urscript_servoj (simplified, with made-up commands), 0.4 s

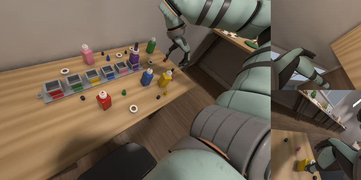R joints 151 99 -130 112 -146 164 -77, 392 -430 149, 1 0 -100, -82 -57 -1, 56, tips 13 5 105, 18 74 106, 4 74 105. L joints 117 115 -61 120 131 -112 87, 442 388 285, 0 1 -100, -95 -30 0, 81, tips 13 10 103, 18 -89 104, 3 -90 105. Torso joints 119. Base. Camera 216 -46 406, 38 -41 -83, -53 -83 17
right: servoj([2.6365, 1.7208, -2.2776, 1.9615, -2.5420, 2.8668, -1.3366])
right: rq_move(77)
right: set_thumb([0.013, 0.005, 0.105])
right: set_index([0.018, 0.074, 0.106])
right: set_middle([0.004, 0.074, 0.105])
left: servoj([2.0420, 2.0069, -1.0667, 2.0973, 2.2922, -1.9559, 1.5254])
left: rq_move(0)
left: set_thumb([0.013, 0.010, 0.103])
left: set_index([0.018, -0.089, 0.104])
left: set_middle([0.003, -0.090, 0.105])
set_torso([0.119])
set_base([0.000, 0.000, 0.0000])

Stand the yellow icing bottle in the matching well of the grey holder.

right: servoj([2.5355, 1.7364, -2.1928, 1.9032, -2.4014, 2.8870, -1.0700])
right: rq_move(76)
right: set_middle([0.003, 0.074, 0.105])
set_base([0.000, 0.000, -0.0002])
